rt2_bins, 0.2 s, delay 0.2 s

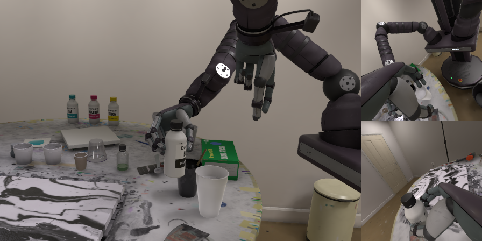R 691 -10 196, 12 83 -55, 99 -14 0, 44, tips 15 12 140, 23 70 140, 6 71 140, -10 36 58, -23 35 52. L 572 161 330, 0 0 -100, 59 81 0, 50, tips 15 -9 140, 24 -74 141, 6 -75 140, -9 -32 70, -22 -32 63. Camera 916 749 484, -29 -92 -27, -96 29 4

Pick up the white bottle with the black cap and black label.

0 106 155 128 128 128 152 190 128 128 128 128 128 128 128 128 128 128 128 128 128 128 128 128 123 120 128 129 111 142 128 128 128 128 128 128 128 128 128 128 128 128 128 128 128
